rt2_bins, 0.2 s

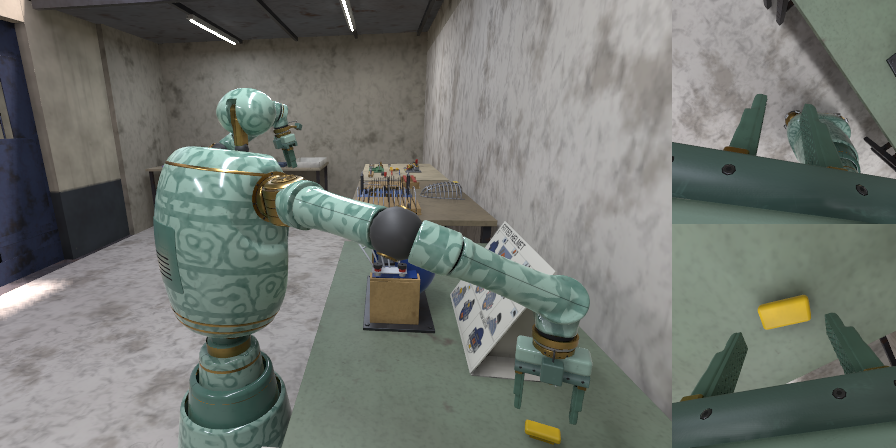R 282 -757 828, 0 -1 -100, 41 -91 1, 76. L 466 355 1170, 25 -3 -97, -12 -99 0, 33. Base. Camera -361 -979 1327, 60 76 -26, 78 -62 -2

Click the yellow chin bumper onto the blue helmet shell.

0 129 128 113 129 127 128 79 128 128 128 128 128 128 178 128 128 128
